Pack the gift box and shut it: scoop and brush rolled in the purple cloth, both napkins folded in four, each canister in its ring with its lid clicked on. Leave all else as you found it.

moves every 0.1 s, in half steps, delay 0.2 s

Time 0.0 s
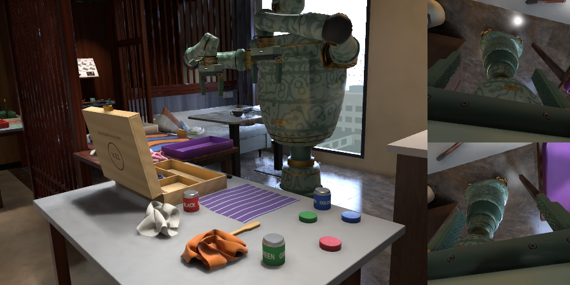C512 R495532644500600500436500577110e472491710 L549518588500600501436500577110e596477535

hold
B501501500
B504505500
B508509500
B512514500
R501500497 B515518500
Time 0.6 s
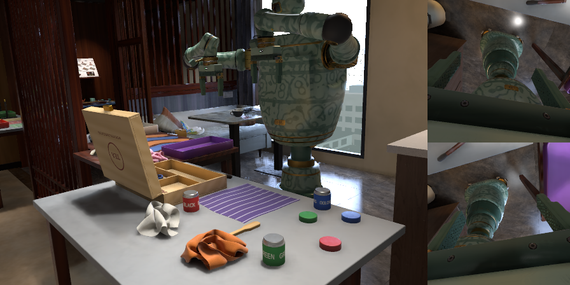C512 R495532643500600500436500577110e472491709 L549518587500600500436500577110e596477534

L501500497 B518522500
B521525500
B524528499
B526531500
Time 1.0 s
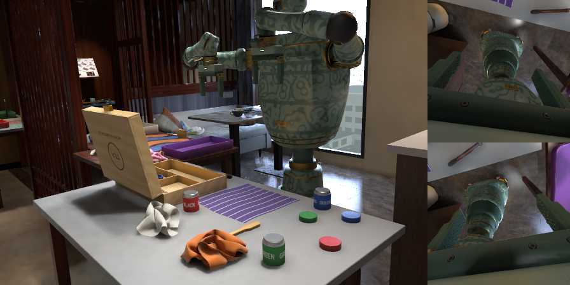C512 R495532633500600500436500577110e472491700 L549518577500600501436500577110e595477524

B527533500
B528533500
B528533500
B527533500
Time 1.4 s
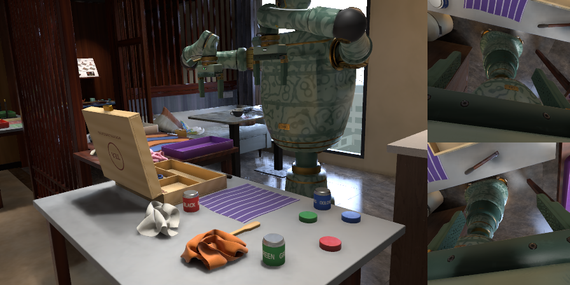C512 R495532614500600500436500577110e472491683 L549518558500600501436500577110e595477508

B526532499
B525530499
B523527500
B520524500
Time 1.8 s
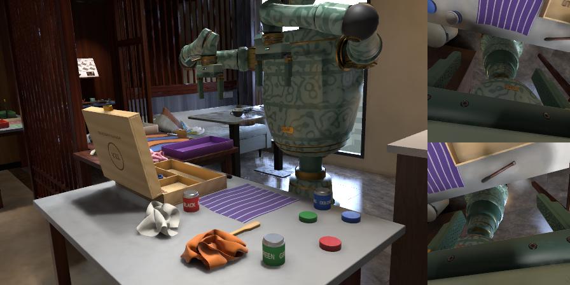C512 R495532596500600500436500577110e472491665 L548518540500600501436500577110e595477489

B517521500
B514517500
B510512500
B506507500
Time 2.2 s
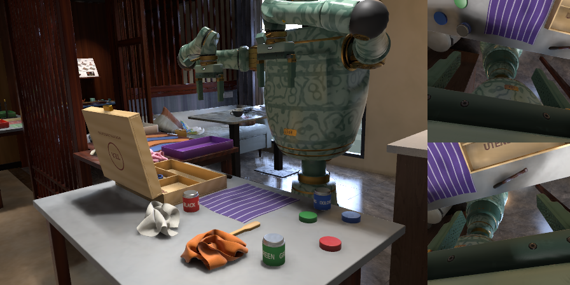C512 R495532584500600500436500577110e471491651 L548518528500600501436500577110e595477475

hold
hold
hold
hold
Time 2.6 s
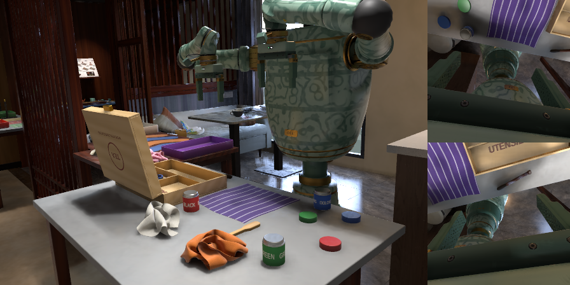C512 R495532580500600500436499577110e471491646 L548518524500600501436500577110e595477471

hold
hold
hold
R501500502 L501500502
R500510500e498500501 L500510500e502496499
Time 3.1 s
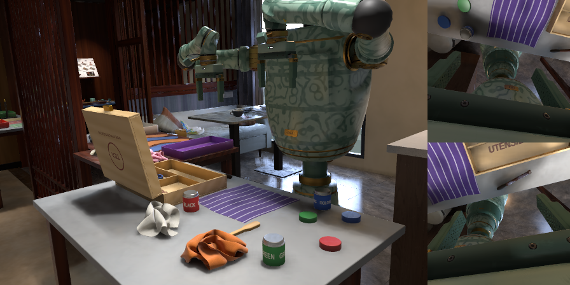C512 R495532580500600500436500577110e471491647 L548518524500600501436500577110e595477471

R499526498e496508502 L499526498e505502497
R499540498e496522500 L499540498e503518496
R500550500e494530501 L499550498e499526494
R501554502e493538499 L500556500502500499500e497534493
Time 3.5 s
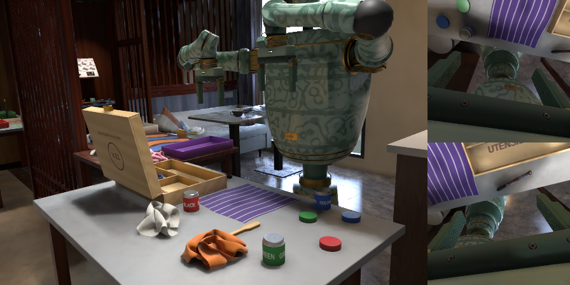C512 R495535580500600500436499577110e471492647 L548521524500600501436500577110e595477471

R501550502e492540497 L500550500e495536494
R500546500e492540497 L502546499e492538493
R500540500e492536497 L503540501e493534494
R501538502e491536495 L503540501e493534494
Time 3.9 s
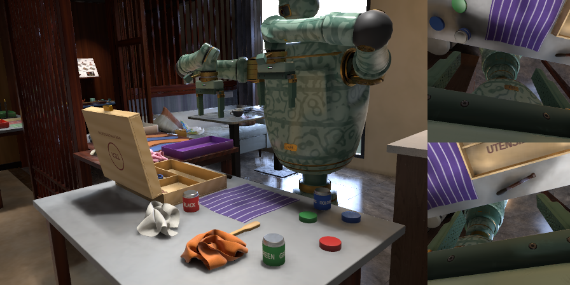C512 R495548580500600500436500577110e469500647 L548534524501600501436499577110e595484469

R503538501e491538495 L501538502e490534493
R503530501e491532495 L501528502e493526494
Re494518496 L504512503498500501500e495512498
Le498502501
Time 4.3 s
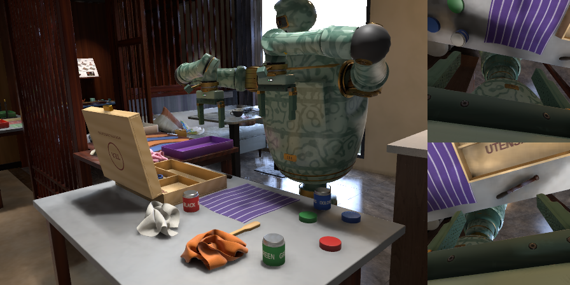C512 R495555580500600500436500577110e468508646 L548542524501600501436500577110e593492468

hold
hold
L500502500
hold
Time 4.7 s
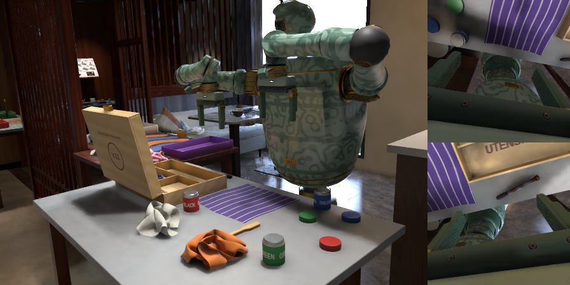C512 R495557580500600500436500577110e467510646 L548543524500600500436500577110e593493468

R501492502 L501492502
R504476503e506474504 L504476503e510472507
R503460501e509456505 L503460501e516452510
R503454501e511452504 L503454501e516448510
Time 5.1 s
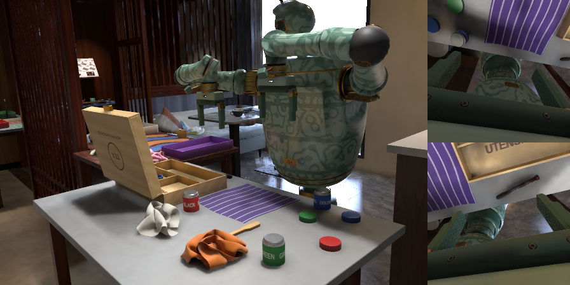C512 R495556580500600500436500577110e467510646 L548542524501600501436500577110e593493468

R503456501e511452504 L503456501e513452509
R499464498e511454504 L497464499e511456508
R499478498e508464503 L497478499e507466506
L499494498
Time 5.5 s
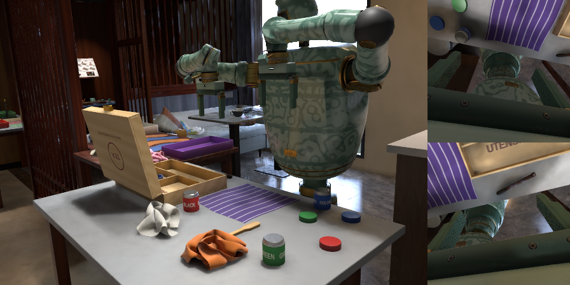C512 R495546580500600500436500577110e469500647 L549532524500600500436500577110e596482470

R500500500
hold
hold
hold
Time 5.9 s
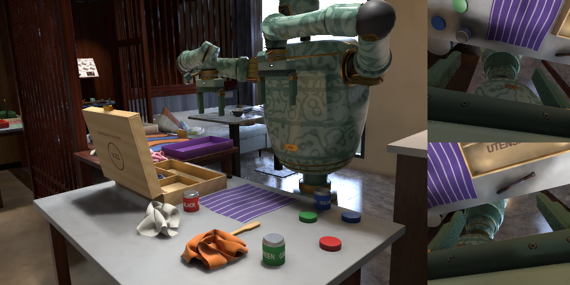C512 R495545580500600500436500577110e470496647 L548531524501600501436500577110e597478471

R503506505500506500497 L496506491
R502516508500514500491 L487518477500500500493
R501528511500522500500 L478532462
R500534513500528500494 L471538452500500500495
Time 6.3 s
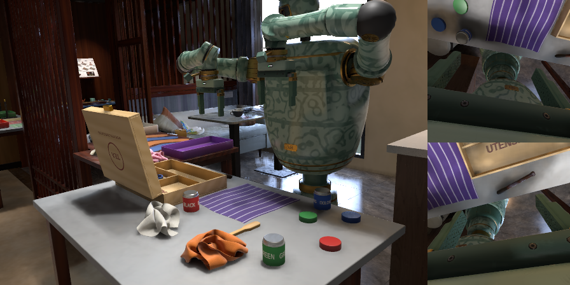C512 R495546581500600500439500579101e470496648 L547532523500600501436500577108e597478471

R500538515500532500500 L469542448
R501538517500532500494 L469542448499500503495
R501538517500532500500 L471542447
R502538514500532500494 L470542446498500501495
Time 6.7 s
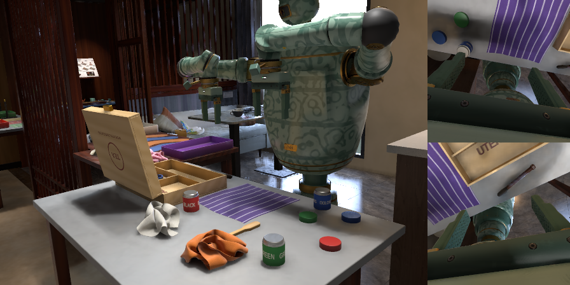C512 R495553584500600500457500590089e470500651 L541541512501600501436500577093e598483469

R502538514500532500500 L468542446
R500536515500532500494 L469542448500500500495
R501538517500532500500 L469542448
R501538517498532501494 L469542448498500501495
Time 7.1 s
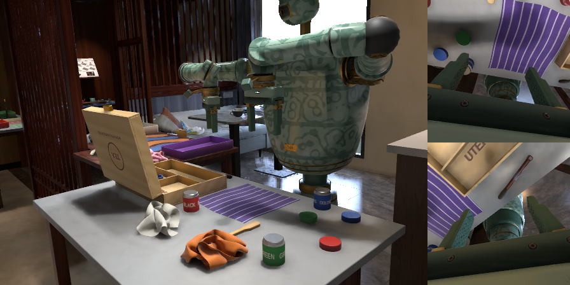C512 R495562587500600500480500598077e471505654 L534550501501600501436500577083e598488467

R500538515498532501500 L470544450
R502538514500530500494 L470544450499500503494
R502538514500530500500 L468546451
R501536517500532500494 L468546451498500501494
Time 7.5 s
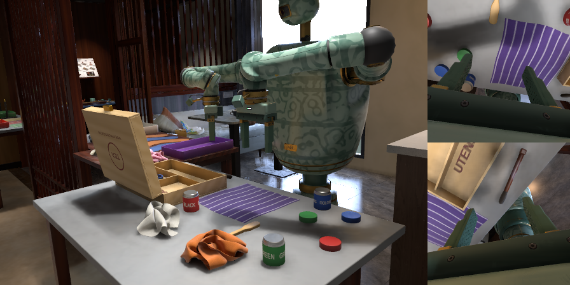C512 R495570590500600500504500600065e472510658 L528560490501600501436500577072e595493467

R501536517500532500500 L470546454
R501538517500532500494 L472550458498500501491
R500538515500532500500 L473556462499498503500
R500538515500532500494 L474560468499498503491
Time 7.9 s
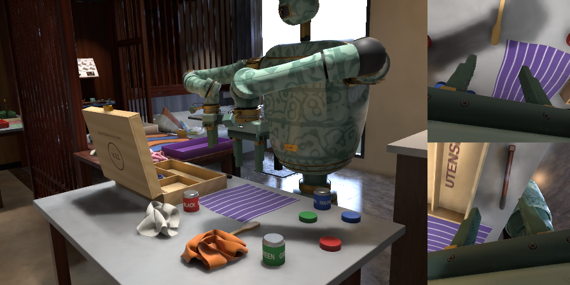C512 R496578594500600500527500596053e474514662 L521570479501600501436500577057e591499468

R502538514500530500500 L476564472
R502536514498530501497 L477562475499500503496
R501528513498526501500 L483550482
R502520510500518500500 L487536486
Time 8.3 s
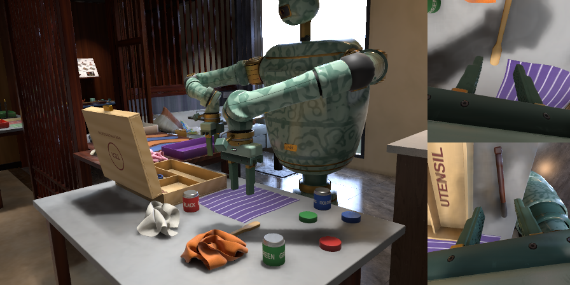C512 R496587597500600500549500587044e476518664 L516584472501600501435500576044e586507470

R501510506 L492518493498500501500
R501502502500502500500
R500500500
hold
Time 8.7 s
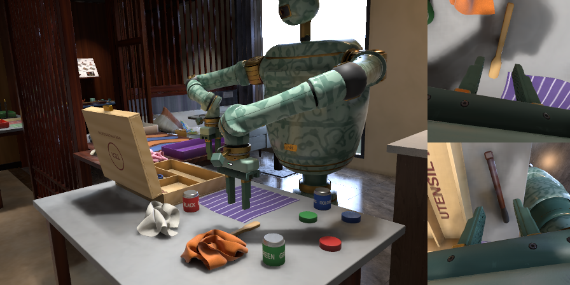C512 R496591599500600500558500581044e477520666 L514591470500600501435500576044e582513472

hold
hold
R500528500500500500496 L499528503500500500496
R500556500500500500492 L497558504500500500492
R500570500 L497572504
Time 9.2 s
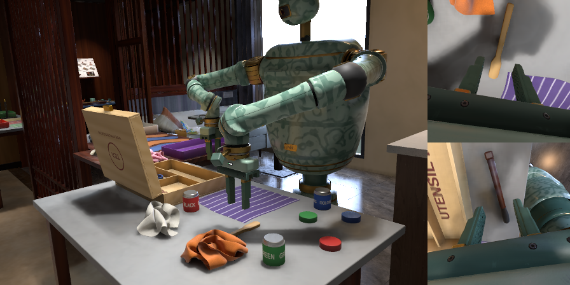C512 R496591598500600500558500581044e477520666 L514591470500600500435500576044e582513472

R500564500 L497566504
R500538500 L499540503
R500512500
hold
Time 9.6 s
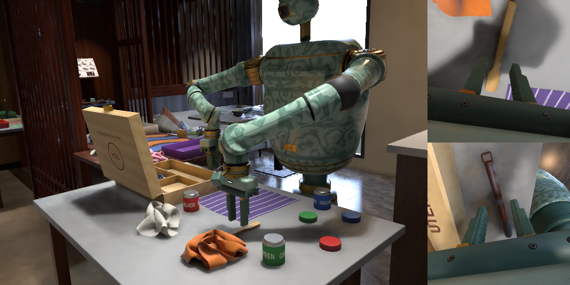C512 R496604598500600500558500581036e477526664 L513604470500600500435500576036e579521475

hold
hold
hold
hold
hold
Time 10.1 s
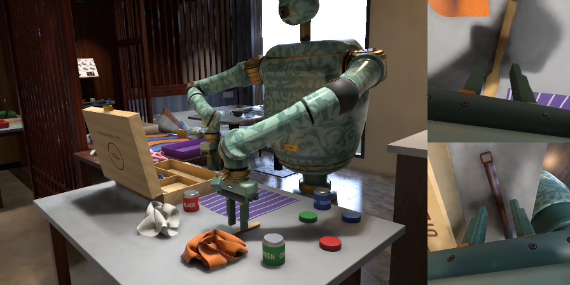C512 R496606598500600500558500581036e477527664 L513606470500600500435500576036e579522476

hold
R501500502
R501502502 L502500499
R503504501 L502504499
R502506499 L500506500
R500508500 L501506502
R500508500 L501506502
R500506500 L500508500
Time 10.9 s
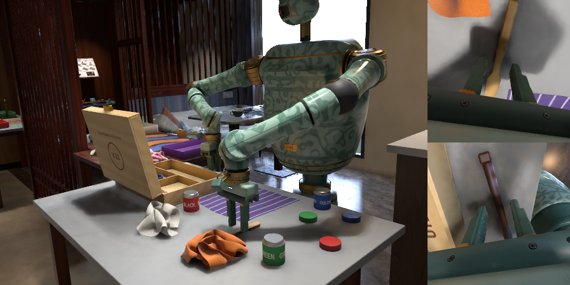C512 R496607598500600500558500581036e477527664 L513607470500600500435500576036e579523476

R502506499 L500508500
R502508499 L500506500
R502508499 L500506500
R501508502 L501506502
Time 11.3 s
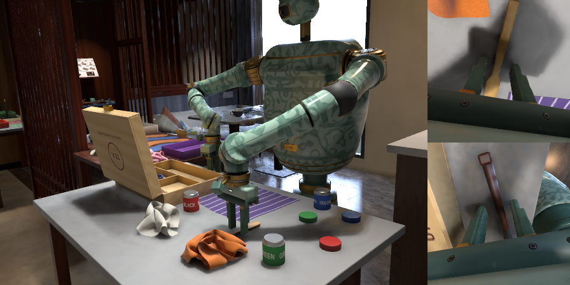C512 R496609598500600500558500581036e478528663 L513609470500600500435500576036e579524477

R501508502 L503508501
R501506502 L502506499
R500500500 L500496500
hold
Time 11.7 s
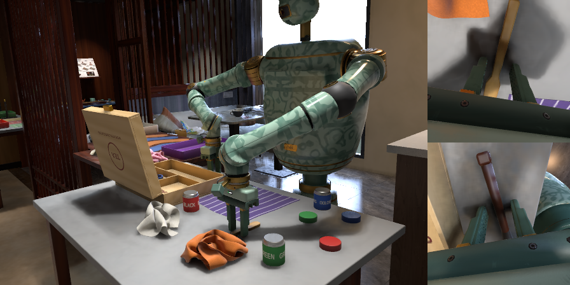C512 R496610598500600500558500581036e478529663 L513610470500600500435500576036e578525477

hold
hold
hold
hold
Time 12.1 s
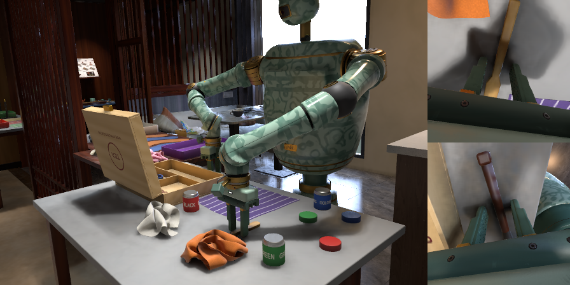C512 R496610598500600500558500581036e478529663 L513610470500600500435500576036e578525477

R500500500500500500494 L500500500500500500495
hold
R503498501
hold
hold
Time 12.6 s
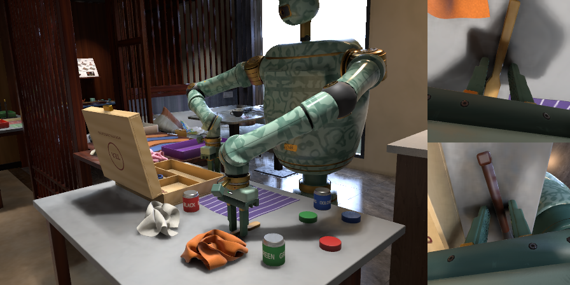C512 R496610598500600500558500581030e478529663 L513610470500600500435500576031e578525477

R500500500500500500495 L501498502498500501495
hold
R501498502500500500495 L500498500500500500495
hold
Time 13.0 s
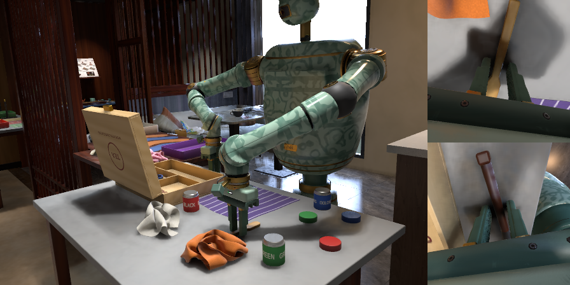C512 R496610598500600500558500581025e478529663 L513610470500600500435500576026e578525477

L501500502500500500497
R502498499500500500495 L501500502500500500495
L502500499500500500495
R501498502501500502495 L500498500500500500495
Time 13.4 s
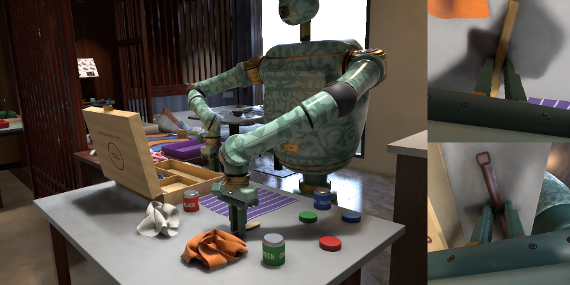C512 R496610599500600500558500581020e478529663 L513610470500600500435500576018e578525477

R501498502 L501498502500500500496
R501498502500500500496
R502500499 L502500499500500500497
L502500499500500500497
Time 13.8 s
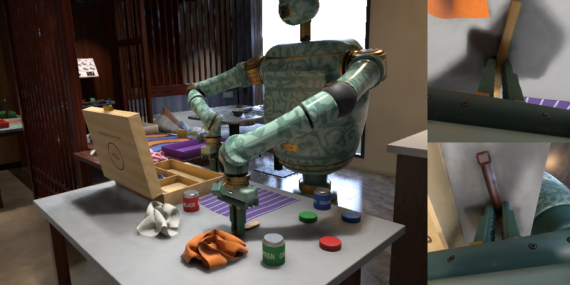C512 R496610599499600500558500581012e478529663 L513610470500600500435500576012e578524477

L500500500500500500497
L500498500500500500497
L501498502500500500497
R501498502 L501498502500500500497
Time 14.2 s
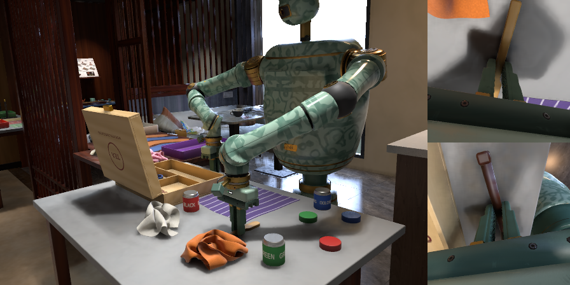C512 R496610598500600500558500581012e478529663 L513610470500600500435500576012e578525477

L500500500500500500497
L500500500500500500497
L501500502500500500497
L502498499500500500505
L502498499
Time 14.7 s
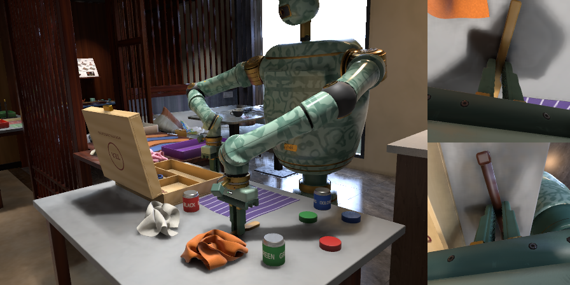C512 R496610599500600500558500581012e478529663 L513610470500600500435500576012e578525477

hold
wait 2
R500498500 L502480504
R500494500 L504462509500498500500
R501490502 L508446521500492500500
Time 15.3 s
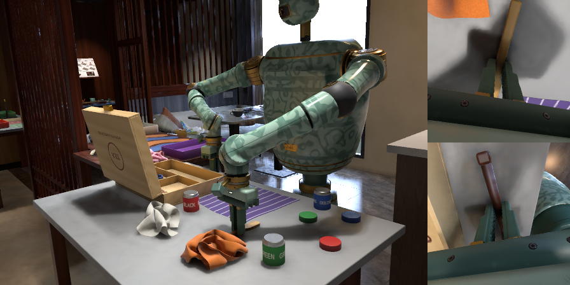C512 R496610599500600500558500581012e478529663 L513610470500600500435500576012e578524477

R501490502 L512444534502484499500
R500490500 L514458544502474499500
R500490500 L515478550500468500500
R500490500 L514490553500466500500
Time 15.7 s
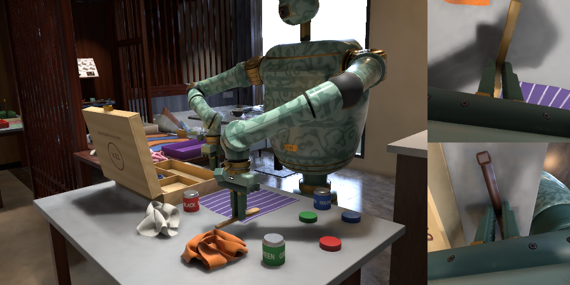C512 R496608599500600500558500581012e478528664 L514600474500600500431500572012e581518473

R501490502 L514494553503466501500
R501488502 L514496553503466501500
R500488500 L514496553502466499500
R500490500 L514496553502466499500
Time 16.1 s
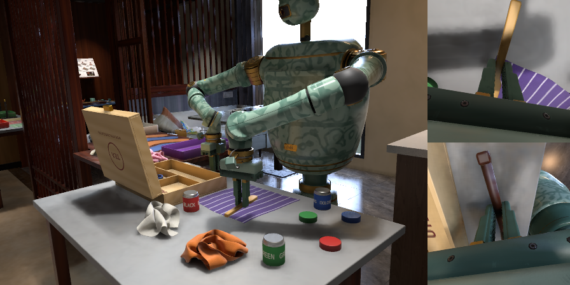C512 R496607599500600500558500581012e477527664 L517597484500600499417500556012e584516472

R501490502 L514496553500466500500
R503490501 L514498553500466500500
R500490500 L514498553502466499500
R500490500 L513498551503466501500
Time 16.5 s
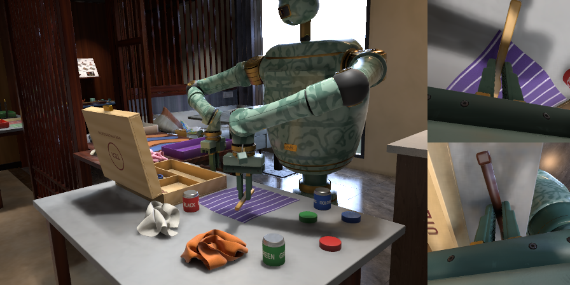C512 R496604599500600500558500581012e477526664 L520596495500600500406500533012e583517472

R500490500 L514498549501466502500
R503490501 L514500549500466500500
R503488501 L514502549500466500500
R500488500 L513502547502468499500
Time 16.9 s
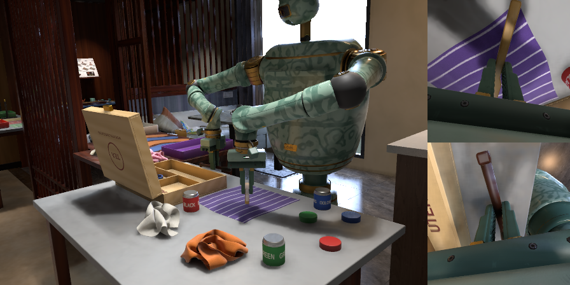C512 R496602599500600500558500581012e477525665 L523595508499600500400499504012e583519473

R500490500 L512504545502468499500
R500490500 L514508544500466500500
R500490500 L513508542500466500500e494528511
R500490500 L512508541500466500500
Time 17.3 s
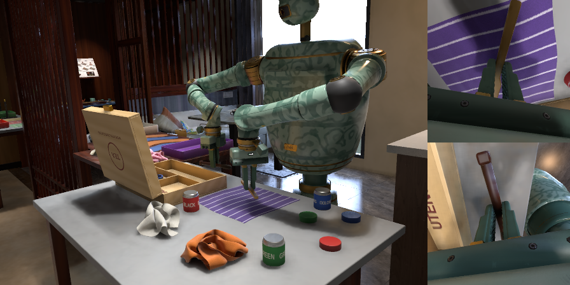C512 R496600599500600500558500581012e477524665 L525596516500600501402500483012e580522475

R500490500 L512510539500466500500
R501490502 L512510541500466500500
R501490502 L512508539501468502500
R501490502 L511506532501474502500
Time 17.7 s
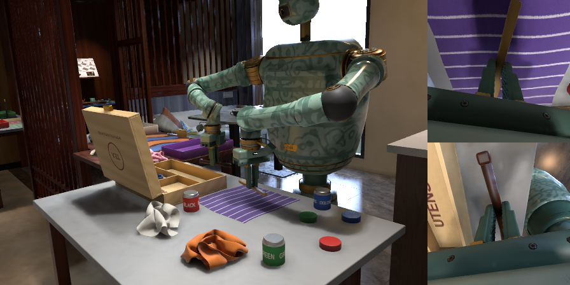C512 R496598599500600500558500581012e477523665 L528598525500600500409500458012e579527478

L508504523500482500500
L506502513500490500500
R500498500 L502500504500496500500
hold
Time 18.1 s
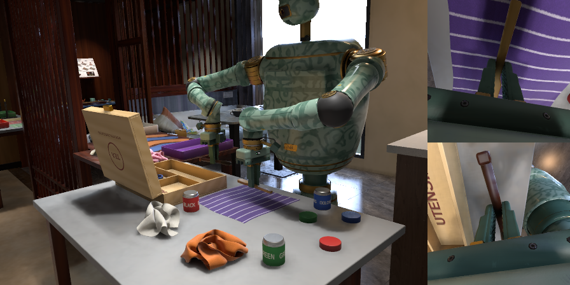C512 R496596599500600500558500581012e477523666 L530599533500600500421500438012e577531480

hold
L494514501
L487528500
L485532500
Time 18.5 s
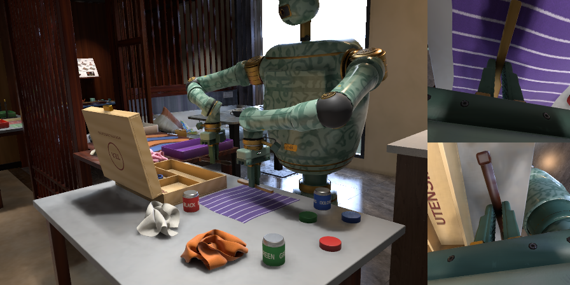C512 R496596599500600500558500581012e477523666 L530600534500600500422500437012e577532481

L485530500498500501500
L489518501
hold
hold
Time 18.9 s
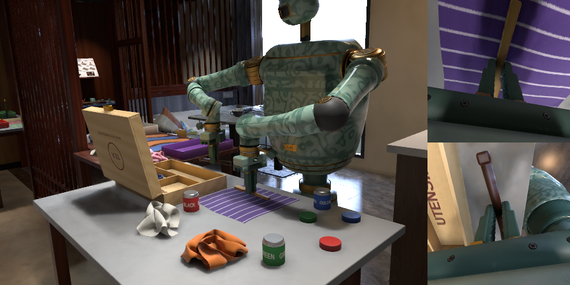C512 R496596599500600500558500581012e477523666 L527606534500600500423500437012e576535483

hold
hold
L501502502
L503506501
L503508501
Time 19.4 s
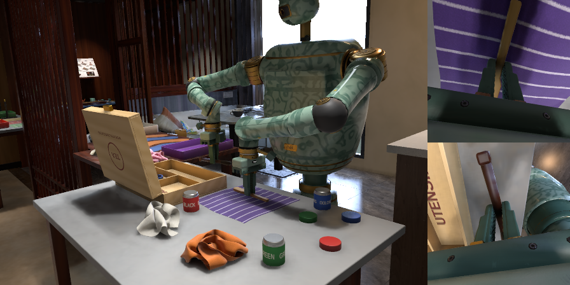C512 R496596599500600500558500581012e477523666 L526607534500600500423500437012e575535484

L500508500
L500508500
L500508500
L503506501
